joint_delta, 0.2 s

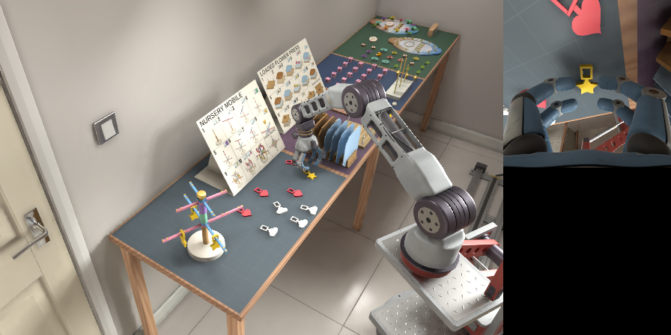R joints 87 62 70 -2 62 85, 290 -637 819, -4 24 -97, -99 -15 0, 29, tips 18 -22 130, 18 22 131, -18 23 131, -18 -23 130. Torso joints 441. Base. Camera 1164 559 2047, -34 -68 -64, -89 45 0

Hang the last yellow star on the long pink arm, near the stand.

R500508506500486500501t500500500i500500500m500499500r500500500 B500500500
